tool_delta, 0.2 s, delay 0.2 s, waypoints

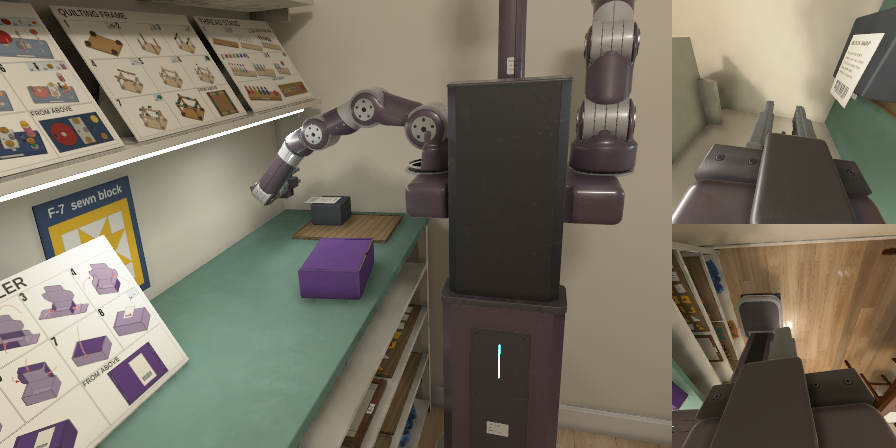R 709 332 1403, 1 100 0, 98 -1 -21, 0. L -166 367 1687, 33 1 94, -1 100 0, 30. Base. Camera 561, -2 31 95, 100 8 0

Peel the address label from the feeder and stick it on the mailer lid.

R500500538500500500501 L500538500 B500500500
